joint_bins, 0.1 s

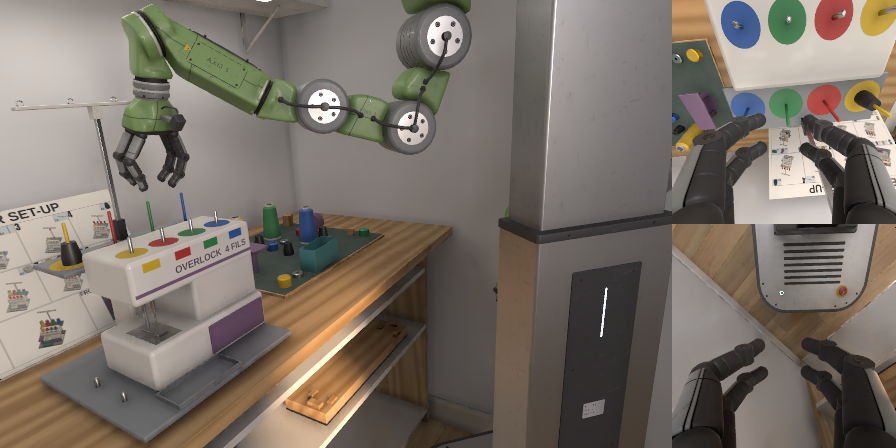R joints -28 -46 39 77 24 -83 -38, 229 -118 650, 0 0 -100, 0 100 0, 40, tips 18 -28 146, 18 28 147, -18 28 147, -18 -28 147. L joints 90 22 73 28 68 -147 -79, 121 747 1112, 15 18 -97, -61 79 5, 40, tips 18 28 147, 18 -28 147, -18 -28 147, -18 28 146. Torso joints 742. Base. Camera -758 586 1236, 94 -20 -27, -22 -97 -7

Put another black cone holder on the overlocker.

128 128 128 128 128 128 128 81 128 128 128 128 128 128 128 128 128 128 128 128 123 109 144 132 133 122 126 82 128 128 128 128 128 128 128 128 128 128 128 128 128 128 128 128
